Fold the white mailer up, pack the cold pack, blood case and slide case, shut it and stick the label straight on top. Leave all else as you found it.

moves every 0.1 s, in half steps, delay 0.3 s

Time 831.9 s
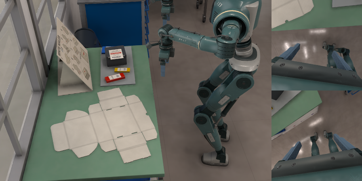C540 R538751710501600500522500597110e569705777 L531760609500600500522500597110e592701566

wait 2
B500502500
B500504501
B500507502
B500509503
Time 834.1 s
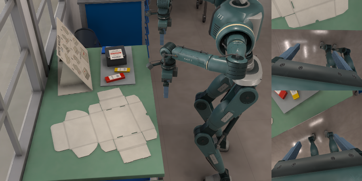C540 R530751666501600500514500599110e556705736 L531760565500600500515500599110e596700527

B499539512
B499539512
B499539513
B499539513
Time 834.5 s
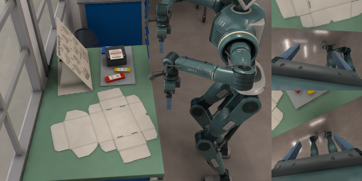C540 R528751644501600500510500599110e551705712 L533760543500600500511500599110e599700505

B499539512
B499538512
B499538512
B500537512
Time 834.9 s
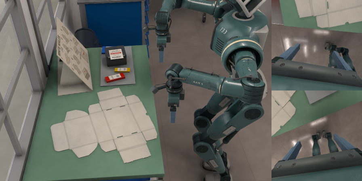C540 R526751622501600500506500600110e546705691 L536760521500600500507500600110e603700486

B500537512
B499536511
B499534511
B499533511
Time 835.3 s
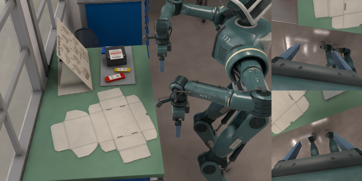C540 R526751601501600500503500600110e543705671 L539760501500600500503500600110e607700468

B499531510
B499530509
B500528509
B500526508
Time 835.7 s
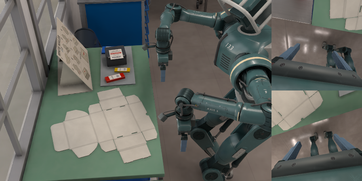C540 R526751583501600500499500600110e541705653 L542760483500600500499500600110e612700453

B499524508
B499522507
B500520506
B500517505
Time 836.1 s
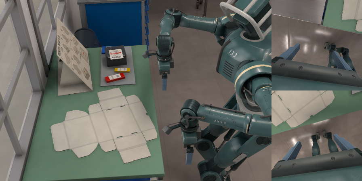C540 R526751568501600500497500600110e540705639 L545760468500600500497500600110e616700441

B500515505
B500512504
B500510503
B500507502
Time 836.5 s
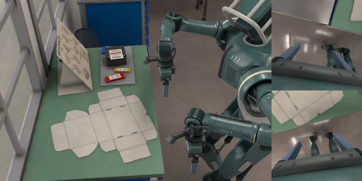C540 R527751557501600500495500600110e539705630 L548760458500600500495500600110e619700433

B500505502
hold
hold
hold
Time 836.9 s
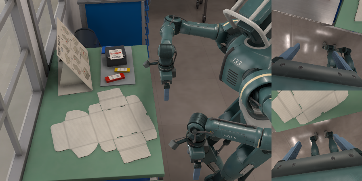C540 R527751552501600500494500600110e539705626 L549760454500600500494500600110e620700429

hold
L499502498
L497506492504498502500
L494508489507498502500
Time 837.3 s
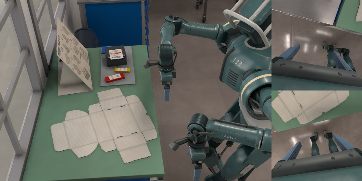C540 R527751552501600500494500600110e538705626 L549760453500600500494500600110e620700429

L492514486508498504500e511526494
L488520484510496507500e506536495
L482524483513496507500e508546494
L481532485515498506500e499552496
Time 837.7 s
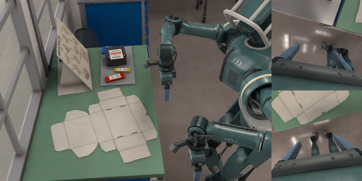C540 R527751552501600500494500600110e538705626 L548761452499600504493496600110e621705428

L474540489518500507500e498564497
L468546497519504508500e489568499
L460552508519506508500e478572504
L450554521519510508500e469576509
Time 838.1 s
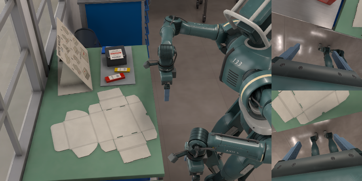C540 R527751552501600500494500600110e538705626 L544767448494599514492485599110e621717427

L444558535519514508500e454574515
L437556549514518509500e443566521
L430550564512524509500e431558528
L424542576510528510500e420548534
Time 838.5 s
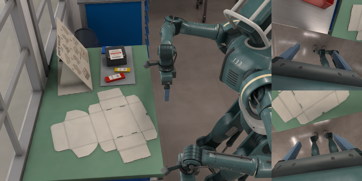C540 R527751552501600500494500600110e538705626 L535779451489595530499470595110e614733429

L420534586506532511500e412536540
L419524592500536510500e406518545
L423512597496540511500e405506550
L429502595491542512500e407494553
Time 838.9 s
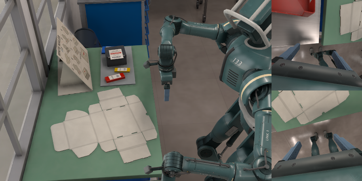C540 R527751552501600500494500600110e538705626 L518790466490591541520462590110e596744437

L437496589487544513500e411482555
L446490577481546512500e421472555
L455486567479548509500e427460556
L465482552476548508500e436454551
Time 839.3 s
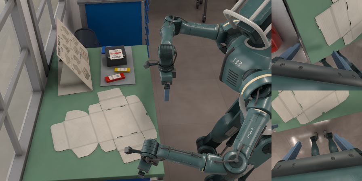C540 R527751552501600500494500600110e538705626 L502792488496592539550469581110e575743448

L471478538476546508500e450456546
L474476525476540505500e458458544
L476474518476534505500e463456541
L478474514478528504500e472462536
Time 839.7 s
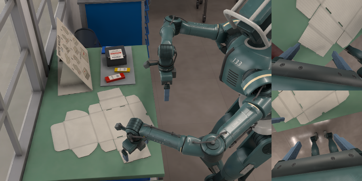C540 R527751552501600500494500600110e538705626 L493789500500597526576483563110e563736458

L482476506482522503500e479468529
L485480504487518503500e484470522
L490486503491512502500
L496492501
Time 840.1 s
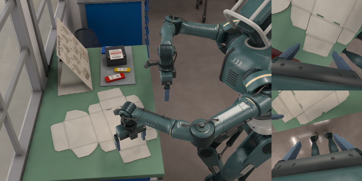C540 R527751552501600500494500600110e538705626 L488783504501600507591496542110e555727467

L499496498498502501500
hold
hold
R439510539502516499496 L501508502502498496500
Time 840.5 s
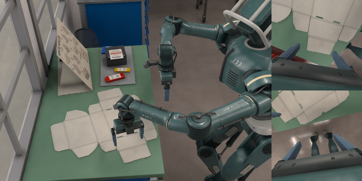C540 R527751552501600500494500600110e539705626 L485780505500600500594500533110e552723470

R377522576503534498492 L504514502504498489500
R360528590503540498500 L504516505505500486500
R368530584502540499496 L504514505504500489500
R376530578503540500500 L503512500504500492500
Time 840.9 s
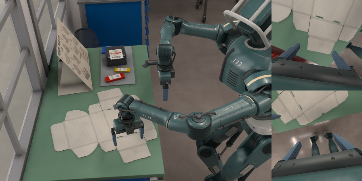C540 R518752557501600501502499600106e539707629 L486781505502600501594498533110e552724472

R384530572504540499496 L502512499502500493500
R402528560504536499500 L500512500
R419528549503532500500 L500510500
R426528544501530504495 L500508500
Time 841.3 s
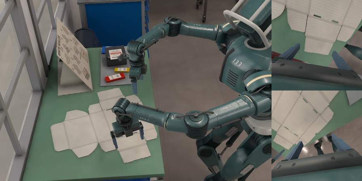C540 R493758573503600502529497596098e538710630 L486784505509599504594490533110e551725474

R422532547499534518500 L500510500
R421536548496538531496 L500512500
R424538546493540533500 L500512500
R432538540490538530496 L500512500
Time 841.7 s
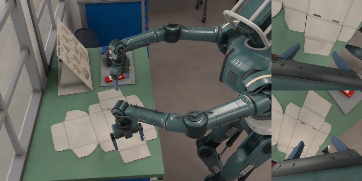C540 R472765586503600503555496584089e537714619 L486786505511599504594488533110e550726476

R443540531491538524500 L499512498
R453538524492536519496 L499510498
R470528513494528509500 L500506500
R482518506496518501500 L498504501
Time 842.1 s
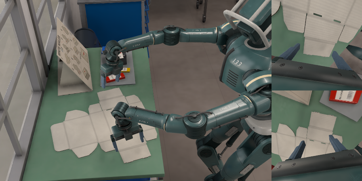C540 R456774596481598500576515564081e537719622 L486789505511599504594488533110e550728476

R491516504496514501500e506508412 L500504500
R498512504497510500500e508502431 L500504500
Re507502472 L499504498
L500504500
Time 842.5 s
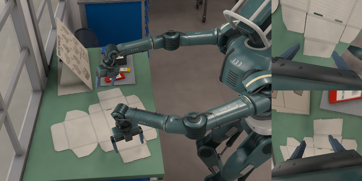C540 R450779599476597499585521547077e538722609 L486790505511599504594488533110e550728476

R498500501
hold
hold
R500506500500504500497 L500504500
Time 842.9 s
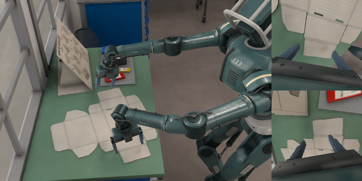C540 R451781599476597499587522545077e538722606 L486791505511599504594488533110e550728477

R500508500500504500497 L497508500
hold
hold
hold
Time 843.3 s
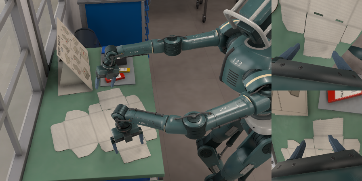C540 R451781599476597500588522543074e538722607 L486792505511599504594488533110e550729477

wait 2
L502500499
R502500499 B501500500
L503500500
hold
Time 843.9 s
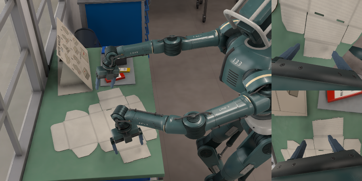C540 R451782599476597500588522543074e538722607 L486792505511599504594488533110e550729477

hold
hold
B504500500
B515498500
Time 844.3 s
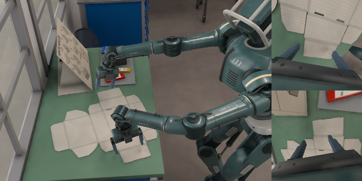C540 R450782599476597500588522543074e538722605 L486792505511599504594488533110e550729477

B530497500
B540496500
B539496500
B526497500
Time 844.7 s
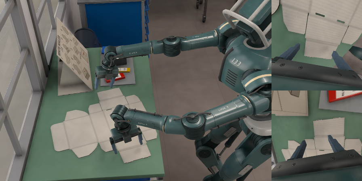C540 R448781599476597500588522543074e536722605 L484792505511599504594489533110e547729477

B510499500
hold
hold
hold
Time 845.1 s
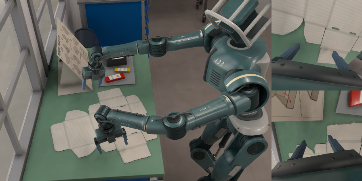C540 R432782600476597500588521543074e520722606 L467793506511599504594488533110e532729477

hold
hold
hold
hold
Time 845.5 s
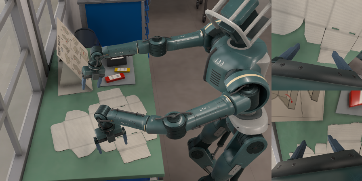C540 R432782600476597500588522543074e520722606 L468792506511599504594488533110e532729477

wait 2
R506500498500502497515e494500555 L507500500
R520504500500502493500e493508599 L516500498
R529506505500502493500 L519500498
R527504502500504493500 L519500498
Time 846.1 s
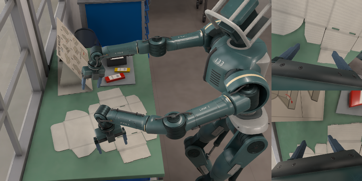C540 R432782600476597500588522543074e520722606 L468792506511599504594488533110e532729477

R526506498501504492500 L519500498
R526506498501502492500 L518500497
R526506501500502493500 L519500498
R528510501499504488514 L523502497
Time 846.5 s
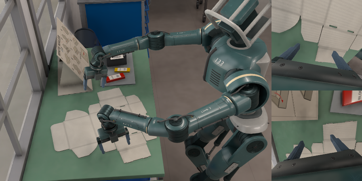C540 R438783600482598501590516541089e519724624 L472792505511599504594488533110e535729471

R541520501500508480500 L535502496
R552528498501510474520 L543506500
R541536501502508476500 L540512502
R522542503501504482500 L529518505
